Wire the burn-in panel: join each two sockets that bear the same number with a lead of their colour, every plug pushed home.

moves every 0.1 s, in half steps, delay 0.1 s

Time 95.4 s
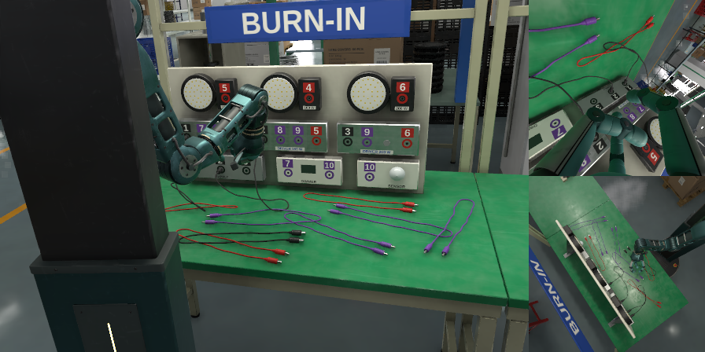C523 R460621572444562554449422537038t500530606i522513652m477513652e441591504

R466534527489436494500
R466534529491438492500
R466532527492442494500
R467530525495448493500
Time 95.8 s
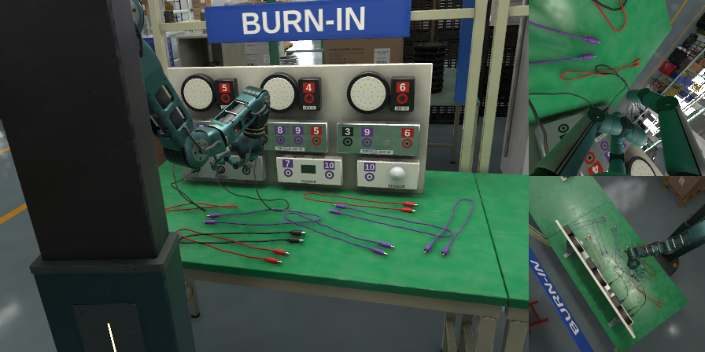C523 R453628577429567519434426514038t500530606i522513652m477513652e444586516

R474524520496456492500
R480518515498466493500
R490510510498482496500
hold
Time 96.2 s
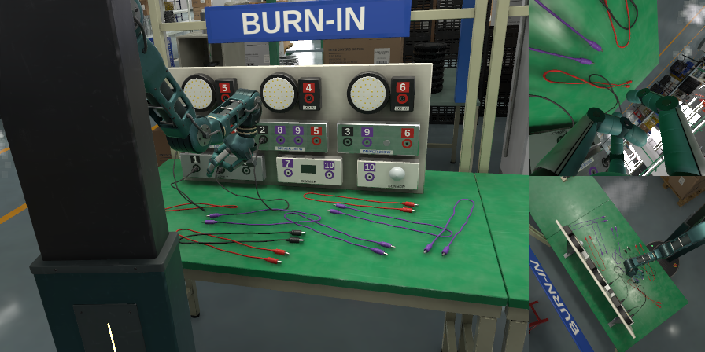C523 R448633580429570497430429497038t500530606i522513652m477513652e444583523

hold
hold
hold
hold
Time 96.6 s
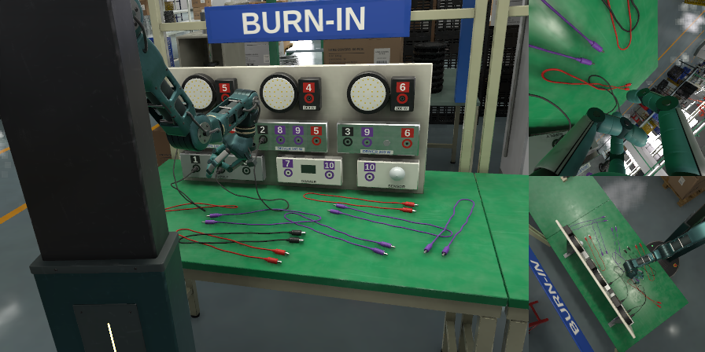C523 R448633580430571495429430496038t500530606i522513652m477513652e444582524

R499504502
R499518502e500518500
R500534500e500536500
R498546499e500546500
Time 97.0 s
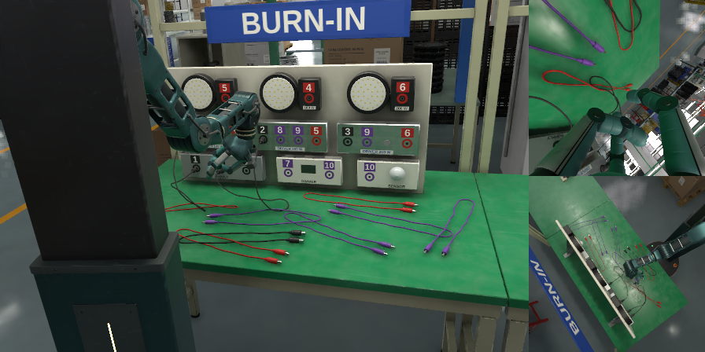C523 R447636580430571496429430496038t500530606i522513652m477513652e444583524

R500550500e500544500
R500550500e500542500
R500540500e500542500
R500522500e500536500
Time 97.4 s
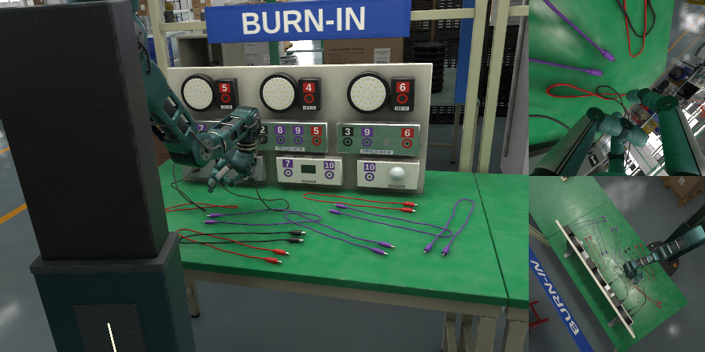C523 R447647580430571495429429496038t500530606i522513652m477513652e444595524

hold
hold
hold
hold
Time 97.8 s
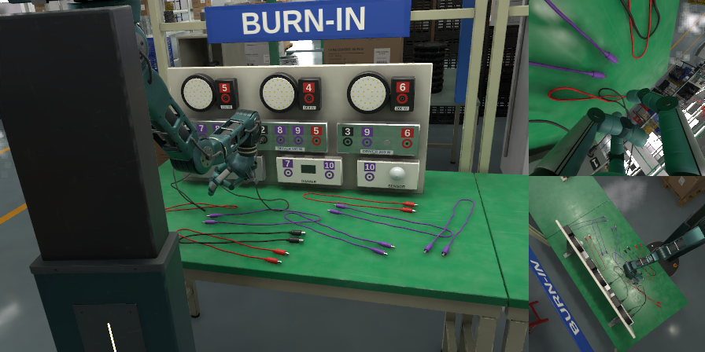C523 R447648580430571496429430496038t500530606i522513652m477513652e444597524

hold
R500518500
R500532500
R500538500
R500532500
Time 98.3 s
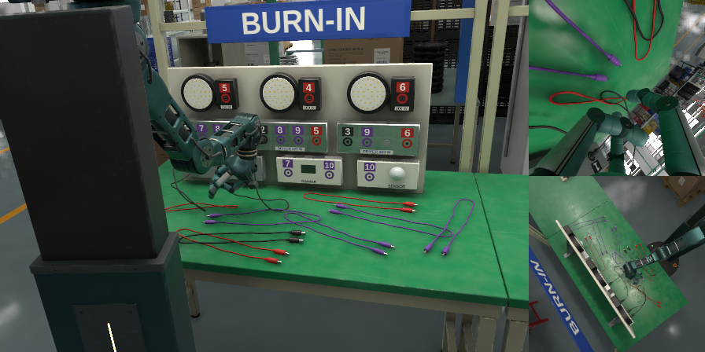C523 R447652580430571495429429496038t500530606i522513652m477513652e444597524

R500524500
R500514500
R500506500
hold
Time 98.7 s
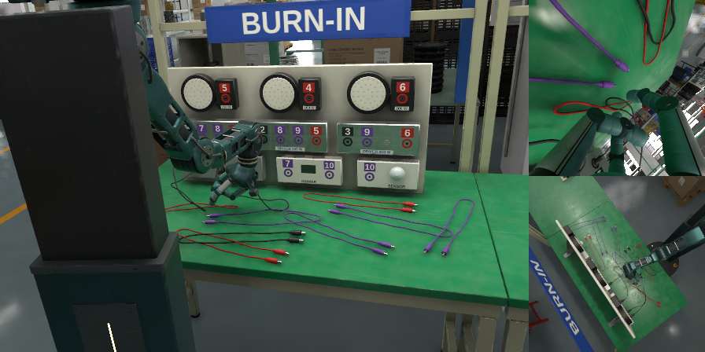C523 R447657580430571496429429496038t500530606i522513652m477513652e444597524

hold
hold
hold
R500512497
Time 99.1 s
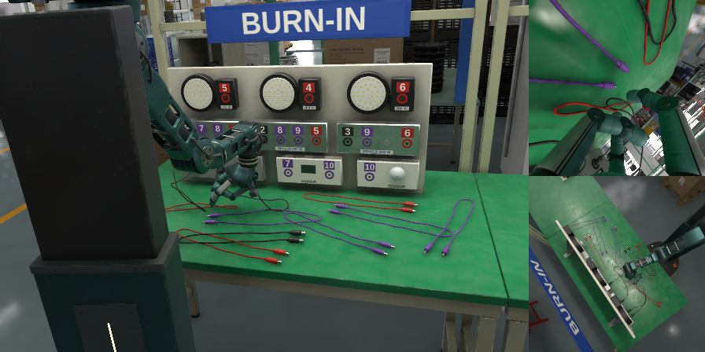C523 R447657580430571496429430496038t500530606i522513652m477513652e444597524

R501526496500498500500
R502536494
R502538494
R501536496
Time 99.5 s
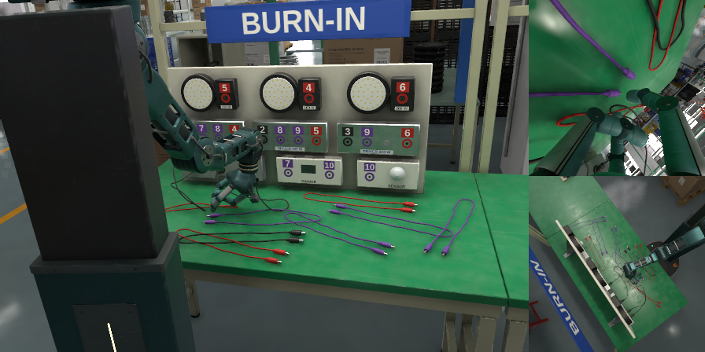C523 R448663579430571495429429495038t500530606i522513652m477513652e444597525

R498528499
R500518500
R500510500
hold
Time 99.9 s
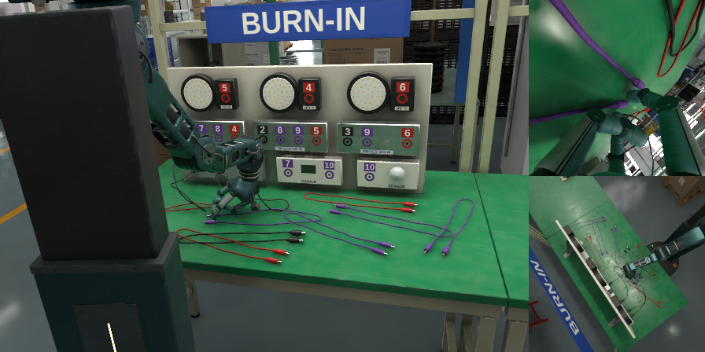C523 R448668579430571495429429495038t500530606i522513652m477513652e445596525

R500502500
hold
hold
hold
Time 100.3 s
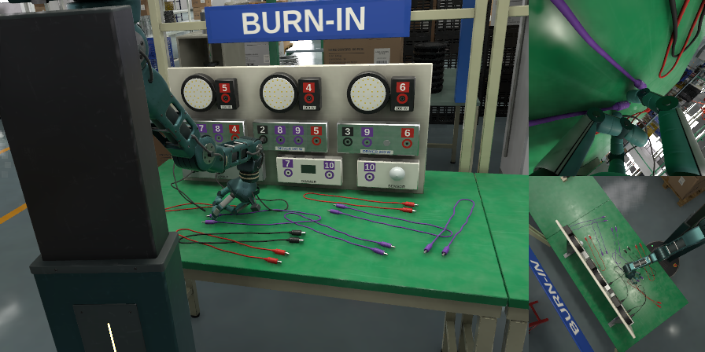C523 R448668579430571495429430495038t500530606i522513652m477513652e445596526

hold
Ri486492499m513493500
Ri478487488m522487488
Ri478487487m522487487
Ri479488485m521488485
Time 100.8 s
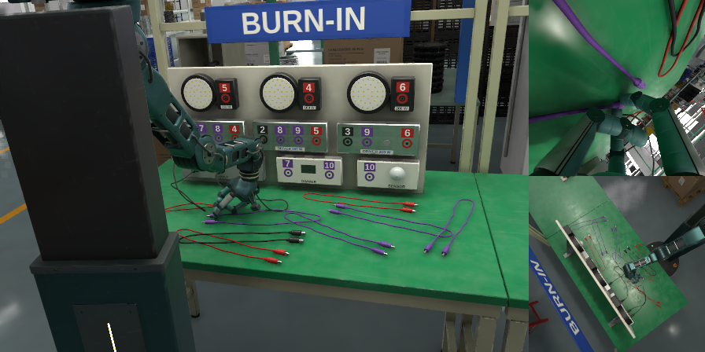C523 R448668579430571495429430495021t500530606i511506648m488507649e445596526

Ri480488484m521488484
hold
R500502500
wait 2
R500490500
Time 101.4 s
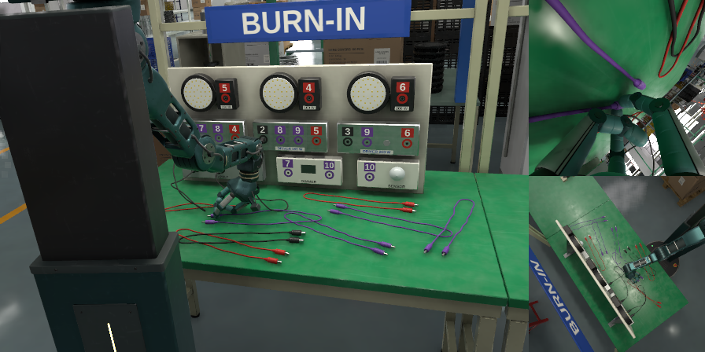C523 R448668579430571495429430495021t500530606i511506648m489507648e445596526

R500474500
R500450500
R498438499
R500456500
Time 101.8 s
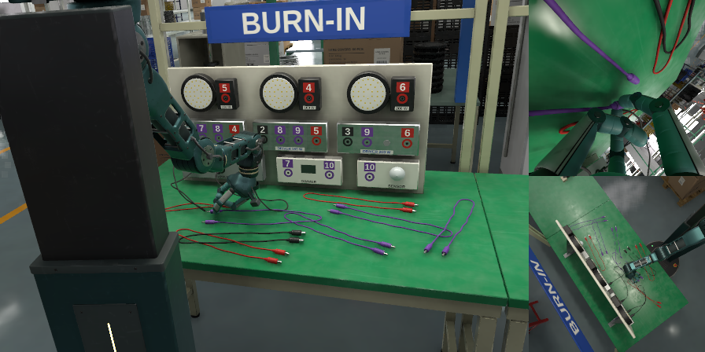C523 R448663579430571495429430495021t500530606i511506648m489507648e444597524

R500484500
hold
hold
hold
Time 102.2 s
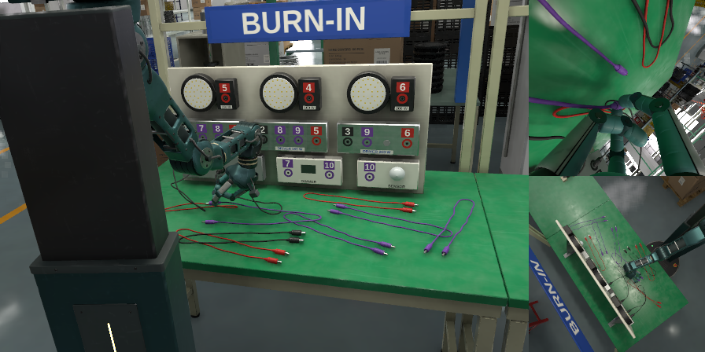C523 R448657579430571495429430495021t500530606i511506648m489507648e444598523

hold
hold
hold
R512478494506512502500
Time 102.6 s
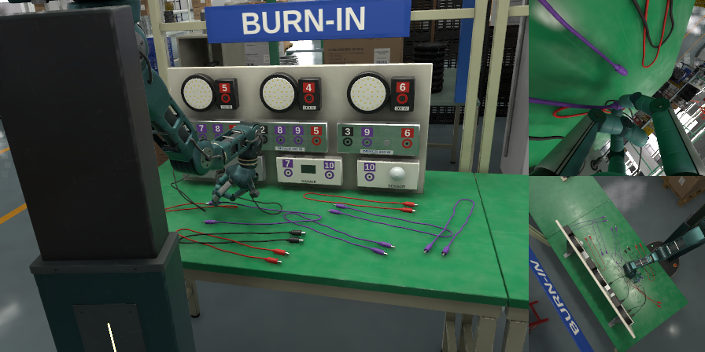C523 R448657579430571495429430495021t500530606i511506648m489507648e444598523

R526454490513528503500
R539432483519544502500
R545418479522552502500
R546412478523556500500
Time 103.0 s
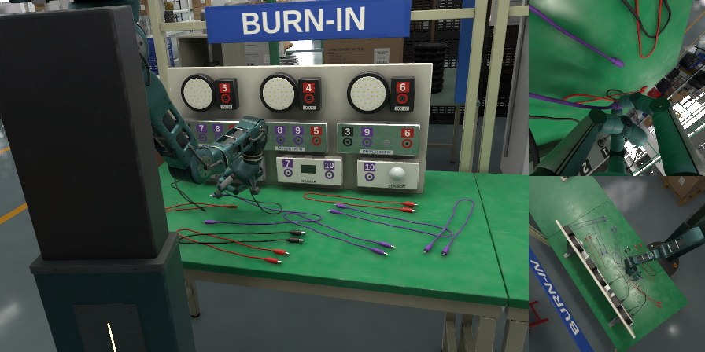C523 R454646577431570519430429505020t500530606i511506648m489507648e443603512

R545412479524558499500
R543414481522558498500
R545416482522558495500
R545418485520558491500
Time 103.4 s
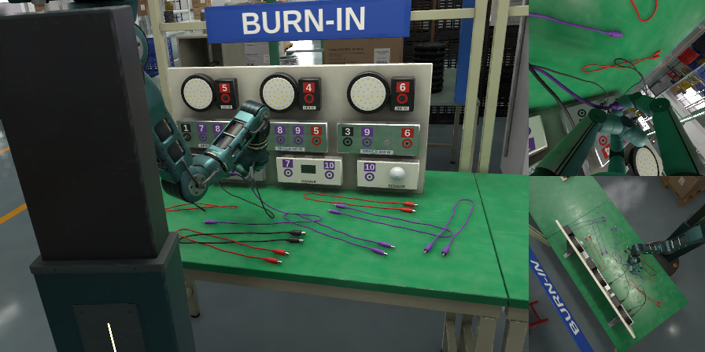C523 R464627574449564557434428522021t500530606i511506648m489507648e440607502

R544426489519558489500
R544446502513558490500
R546468516505560491500
R549496534498560493500
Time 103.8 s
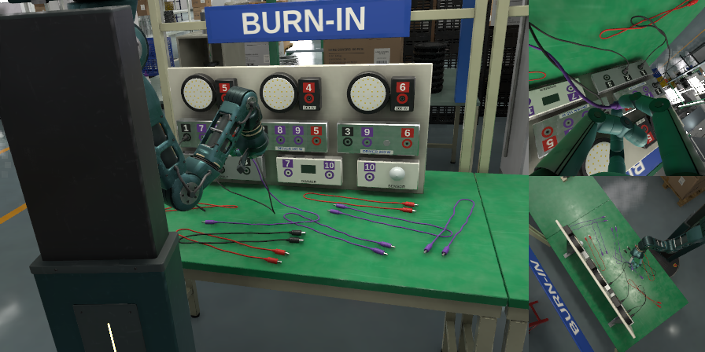C523 R475614573484559579442430541020t500530606i511506648m489507648e437608499

R551520548493560497500
R553540558489560501500
R552548563488560506500
R549548560488558506500
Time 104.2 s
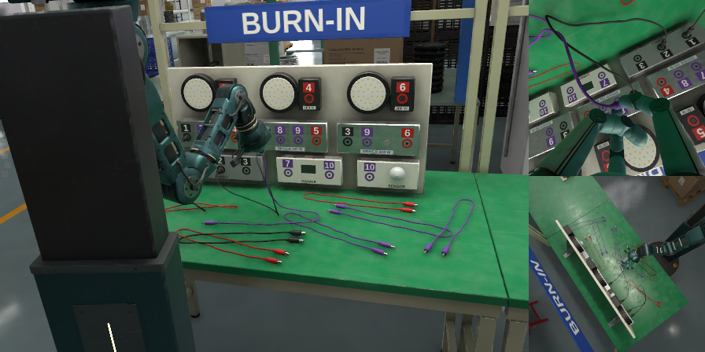C523 R487619584519564574465434566021t500530606i511506648m489507648e439605509

R545544556489552507500
R538536546492542507500
R528526535493532505500
R515514520497520503500
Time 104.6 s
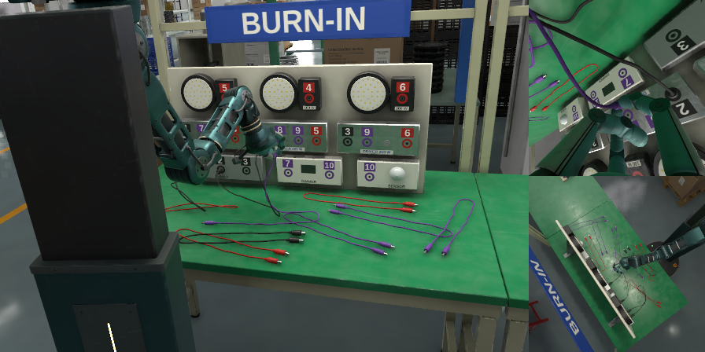C523 R496628594539570559493438578021t500530606i511506648m489507648e443599521

hold
R501500498500500500500
hold
hold
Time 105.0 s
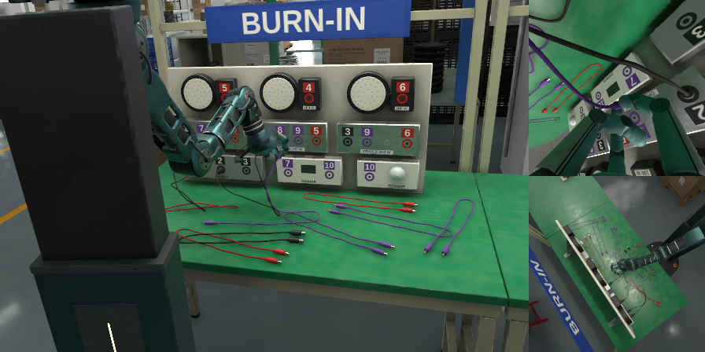C523 R498629596542571556498439579020t500530606i511506648m489507648e443598523

hold
R500510500e500512500
R498526499e500528500
R498542499e498540499
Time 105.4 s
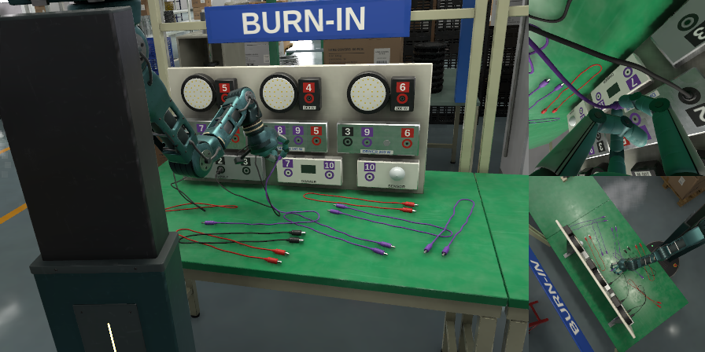C523 R498631596542571556498439579021t500530606i511506648m489507648e443599523

R500550500e498544499
R500552500e498544499
R500546500e498544499
R500542500e500542500
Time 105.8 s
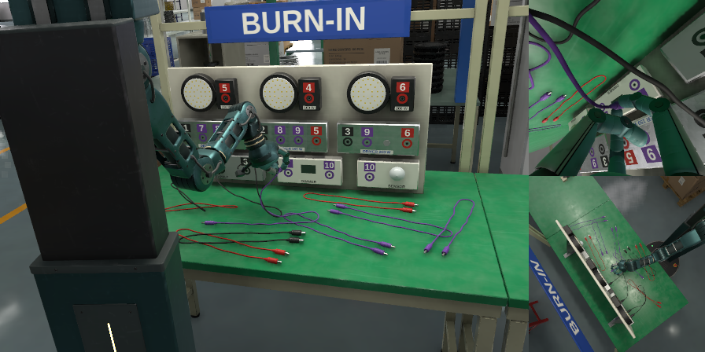C523 R498643596542571556498439579020t500530606i511506648m489507648e443610522

R500536500e502542501
R500524500e502538504
hold
hold
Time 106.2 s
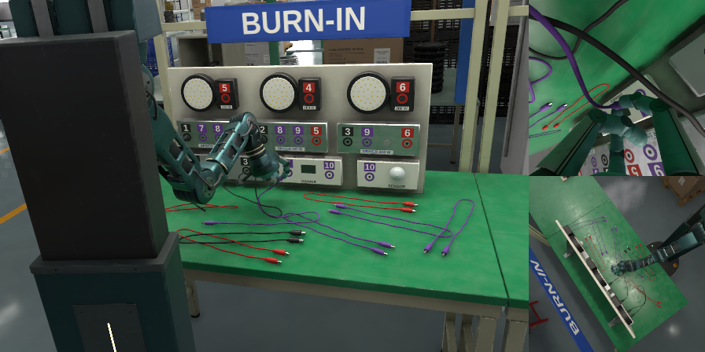C523 R498648596542571556498439579021t500530606i511506648m489507648e443617522

hold
hold
hold
R505502519
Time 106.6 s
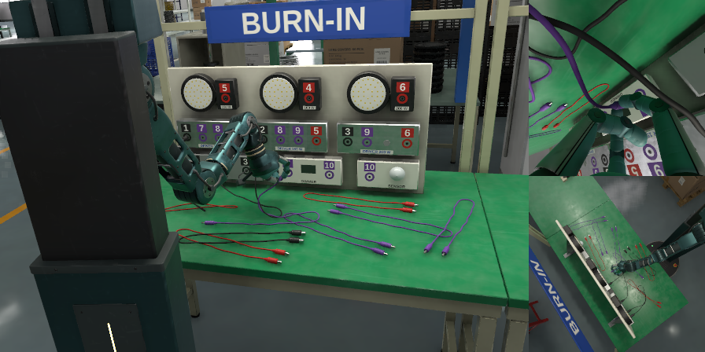C523 R498648596542571556498439579021t500530606i511506648m489507648e443617523

R511500537
R513498544
R511498537
R507498526
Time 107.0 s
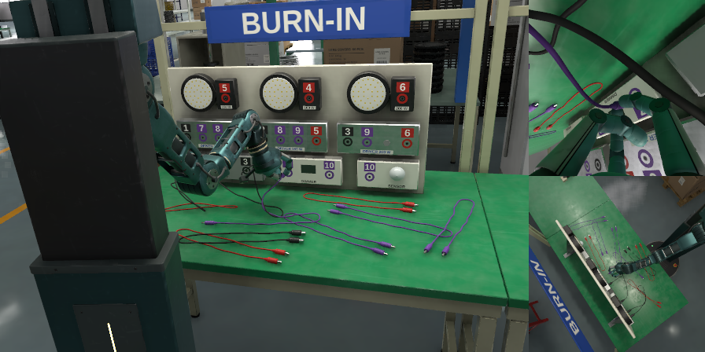C523 R500648603542571556498439579020t500530606i511506648m489507648e445614527

R505498517
hold
hold
hold
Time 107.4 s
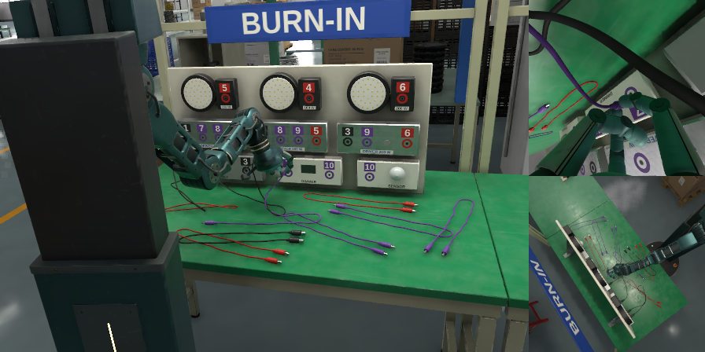C523 R501647606542571556498439579021t500530606i511506648m489507648e446611531

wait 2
R499510504501502498500
R498518509503504500500
R500520510503504500500
R500518510503504500500
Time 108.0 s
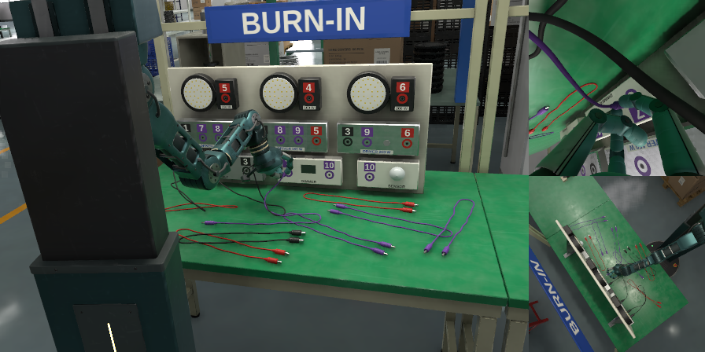C523 R500649607543571556499438579020t500530606i511506648m489507648e446611531

R499514507
R501508506500502500500
R502504504
R502502504
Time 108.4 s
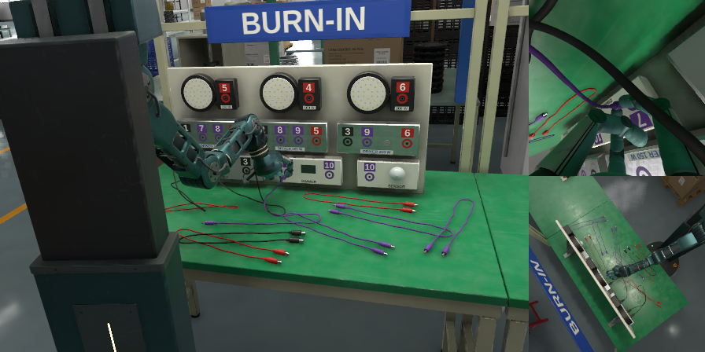C523 R501652609544570556501437578021t500530606i511506648m489507648e446610532

R502500504
R502498507
R502498510
R502500510
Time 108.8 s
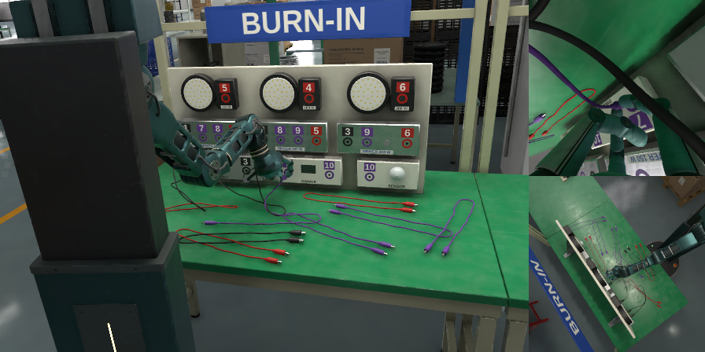C523 R501652610544570556501437578020t500530606i511506648m489507648e446609533

R502500507
R502500507
R501500506
R501500506
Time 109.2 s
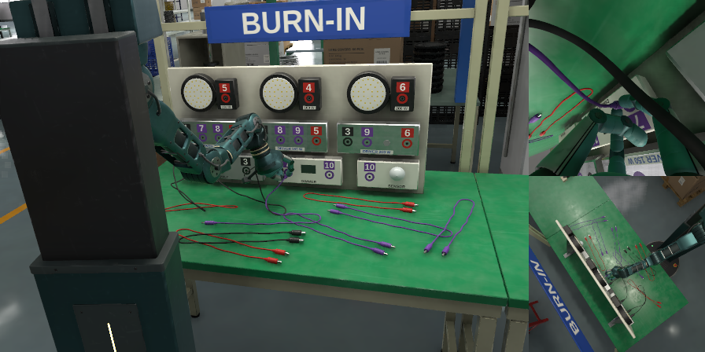C523 R502653611544570556501437578021t500530606i511506648m489507648e447608534

hold
hold
hold
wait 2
R502498504497496500500
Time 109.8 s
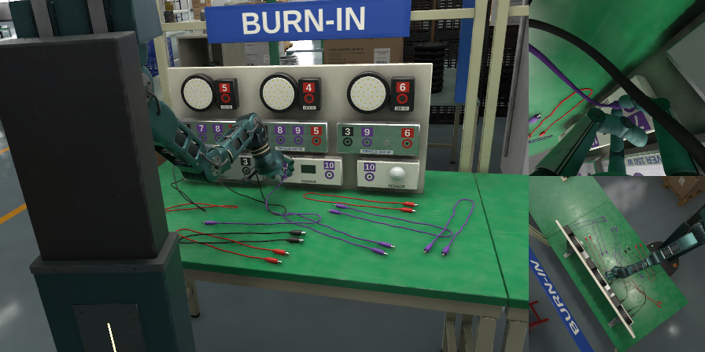C523 R502653611544570556501437578020t500530606i511506648m489507648e447608534

R503498503496494502500
R503500505496494502500
R504500508
R503500512
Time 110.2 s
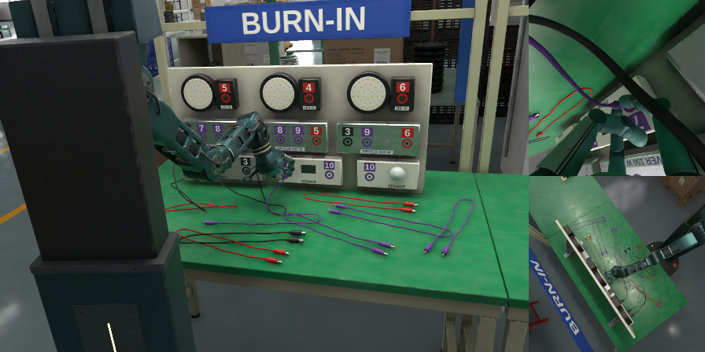C523 R502652611542572555499439579020t500530606i511506648m489507648e448607535

R503498515
R503498515
R502502510
R500502500
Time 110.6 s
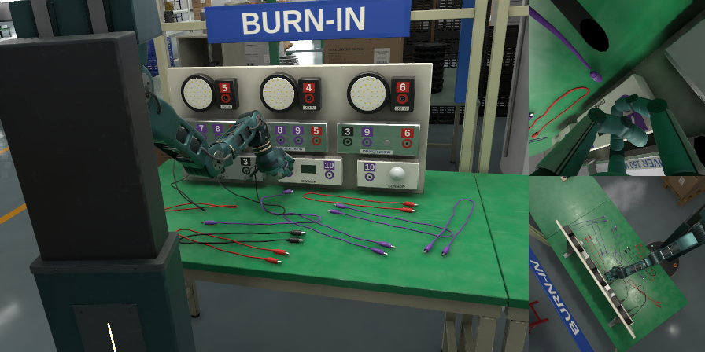C523 R502652614542572556499439579012t500530606i505503644m494503645e448605537

R498498493
R498498490
R498500490
hold
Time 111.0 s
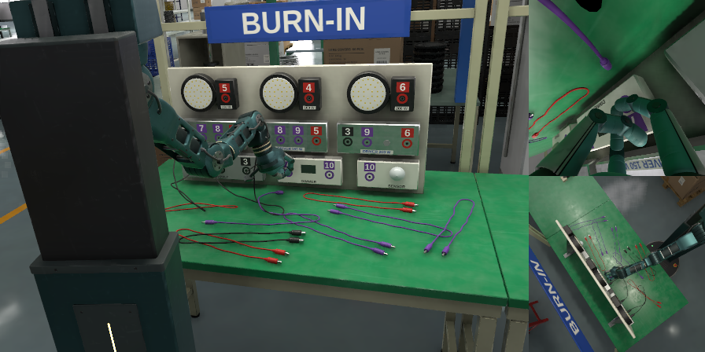C523 R502652613542572555499439580012t500530606i505503644m494503645e448606536

hold
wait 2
Ri503502506m497502506
Ri517510509m484509508
hold
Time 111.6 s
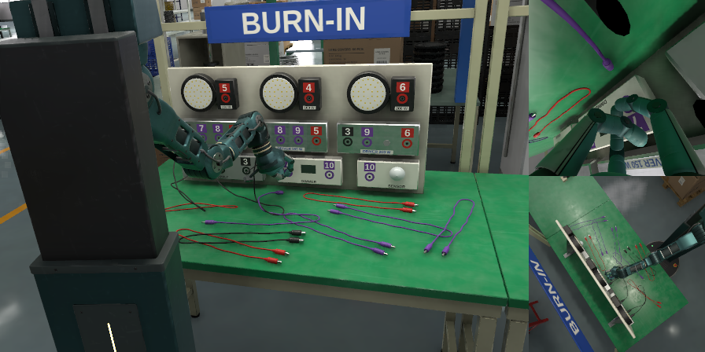C523 R502652612542572555499439580015t500530606i507504647m492504648e448606536

Rm488507503
Ri505503501
hold
hold
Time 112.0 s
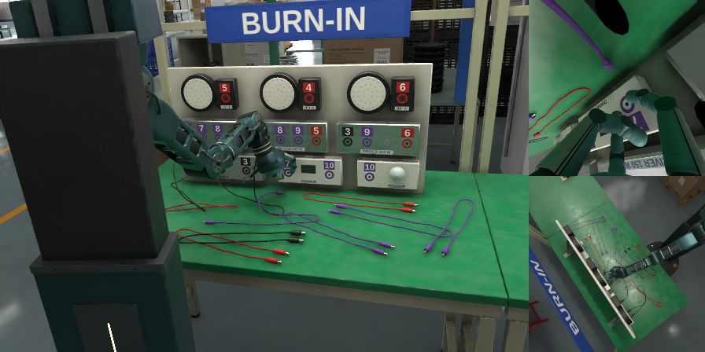C523 R502652612542572555499439580037t500530606i522513653m478513652e448606536

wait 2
R492502481503512505500
R484504462507522511500
R476508453513530516500
R473510460518536519500
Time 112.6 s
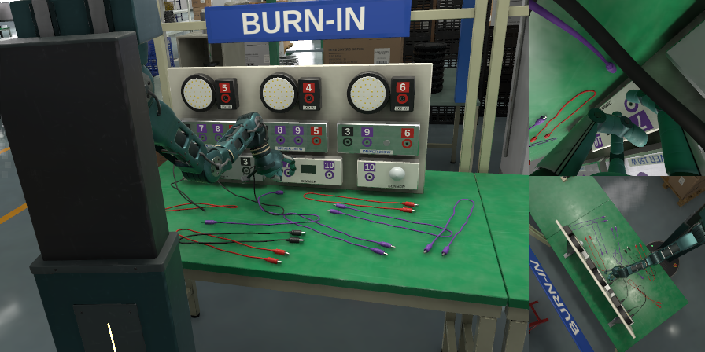C523 R500653607544572553510437577037t500530606i522513653m478513652e446611531

R475512480519534521500
R481512505518528519500
R485512522516522518500
R490510528514516514500
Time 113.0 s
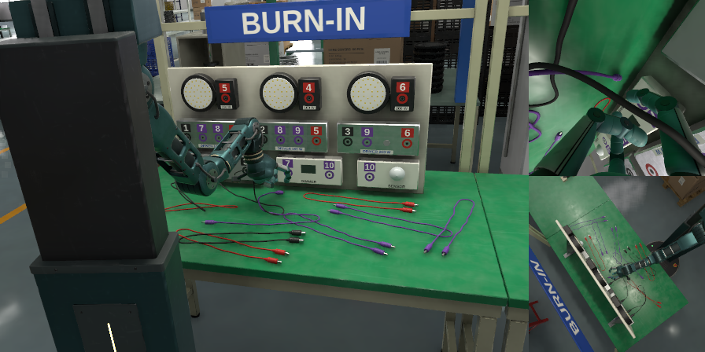C523 R496655604546572552534431564037t500530606i522513653m478513652e445614528

R494506521511510509500
R494502513508504506500
R498502506
hold
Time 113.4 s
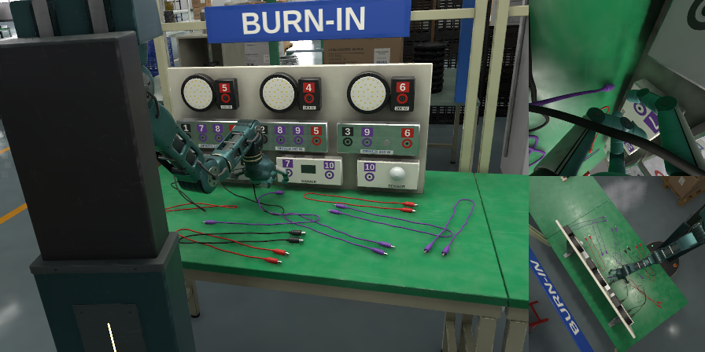C523 R494657608545571554544429555037t500530606i522513653m478513652e445613529

hold
hold
hold
R500512500500502500500
R500526503500504500500
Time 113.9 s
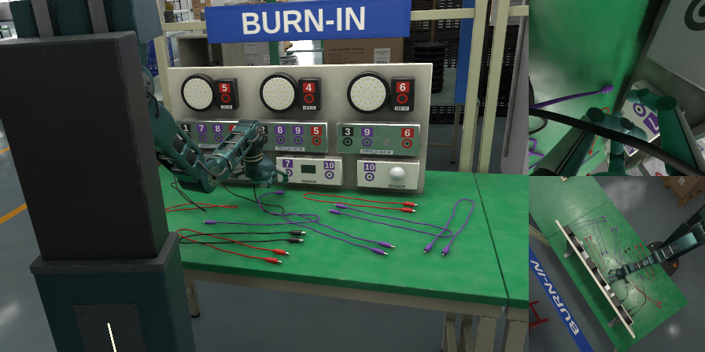C523 R494657609545571555545429555037t500530606i522513653m478513652e445613529

R500536503
R500538503500502500500
R500534500500502500500
R500526500
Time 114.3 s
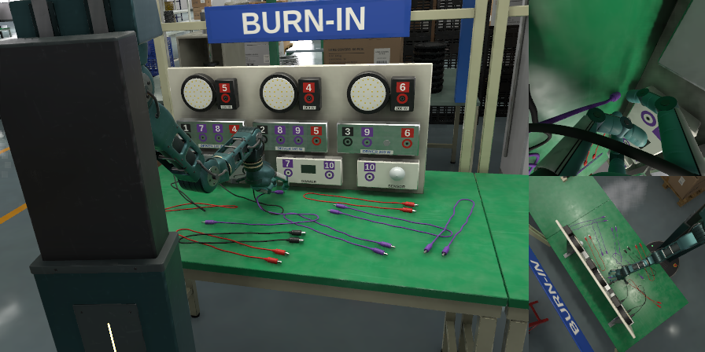C523 R494665609546571554546429554037t500530606i522513653m478513652e445612529

R500518500
R500510500
R500504500
hold
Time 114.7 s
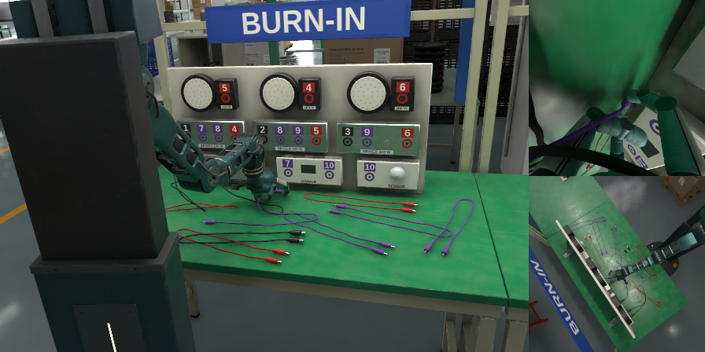C523 R494668609546571554546429553037t500530606i522513653m478513652e445612529

hold
hold
hold
Ri488493500m511494501
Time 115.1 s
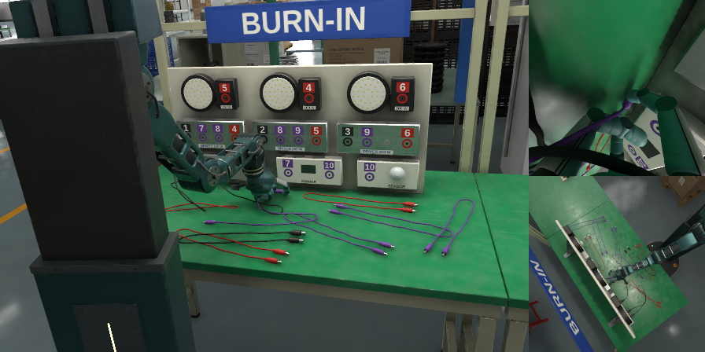C523 R494668609546571554546429553037t500530606i522513653m478513652e445612529

Ri478487488m522487488
Ri478487487m522487487
Ri479488485m522488485
Ri479488484m521488484
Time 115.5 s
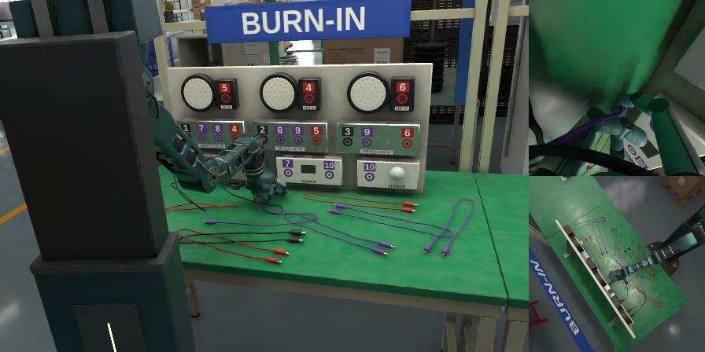C523 R494668609546571554546429553021t500530606i511506649m488507649e445612529

hold
Ri481489483m519489483
Ri481489483m519489483
Ri482490484m518490484
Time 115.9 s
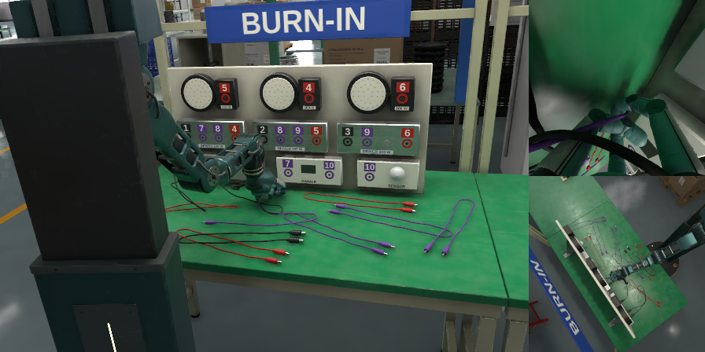C523 R494668609546571554546429554011t500530606i505503645m495503646e445612529

Ri483490484
hold
hold
Ri491495496m509495496
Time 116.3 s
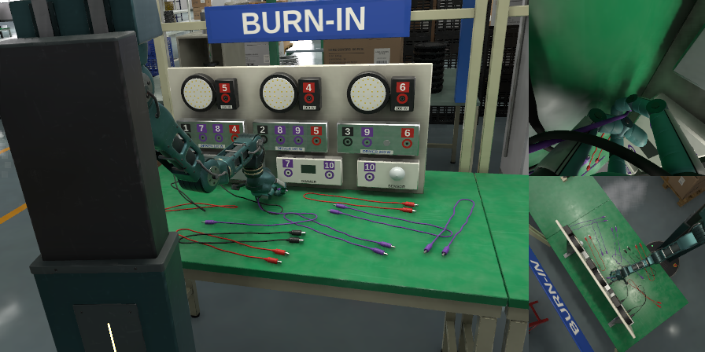C523 R494668609546571554546429554011t500530606i505503644m495503645e445612529

Ri517510508m483510507
hold
hold
hold
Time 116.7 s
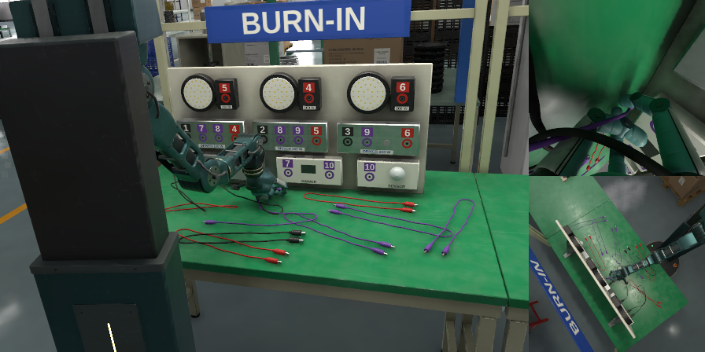C523 R494668609546571554546429553027t500530606i515509650m485509650e445612529

Rm498501501
hold
hold
hold
R500478500
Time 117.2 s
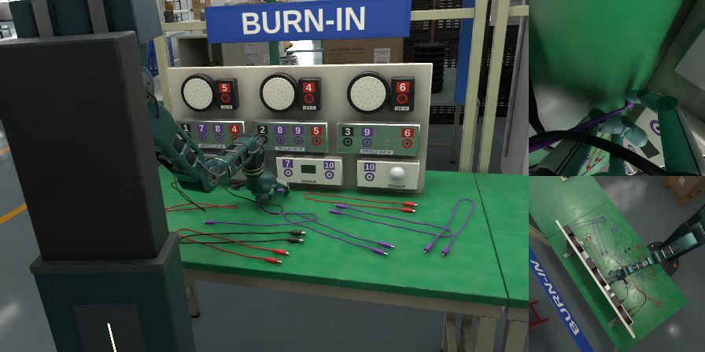C523 R494668609546571554546429553037t500530606i522513652m478513652e445612529

R500458500
R500452500
R500458500
R500470500
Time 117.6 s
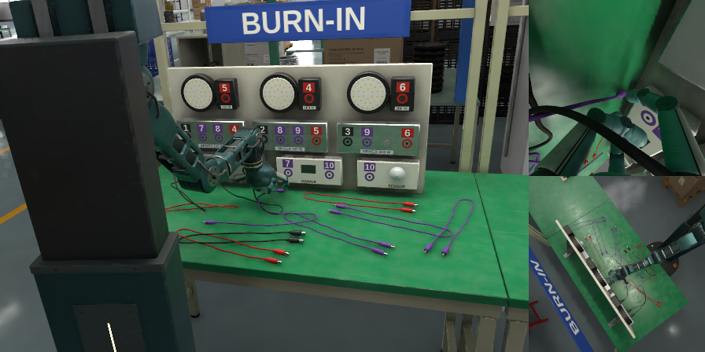C523 R494660609546571554546429553037t500530606i522513652m478513652e445612529

R499482502
hold
hold
hold
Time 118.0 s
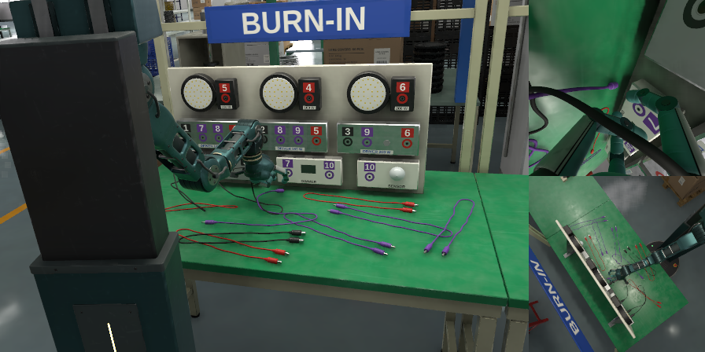C523 R494657609546571554546429554037t500530606i522513652m478513652e445612530

hold
hold
hold
R502510504500494500500
